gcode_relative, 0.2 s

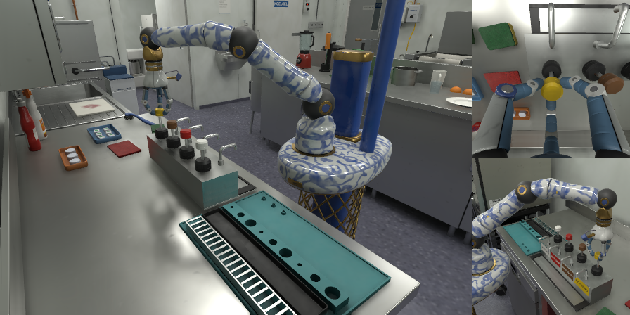R 422 -455 1108, 1 0 -100, 65 76 1, 30, tips 0 -22 146, 21 12 147, -20 11 146. Base. Camera 993 511 1429, -64 -63 -43, -70 72 -1

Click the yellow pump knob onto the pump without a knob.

G91 G1 X1.1 Y-0.4 Z-10.8 A0.0 B0.0 C0.0 S14.9
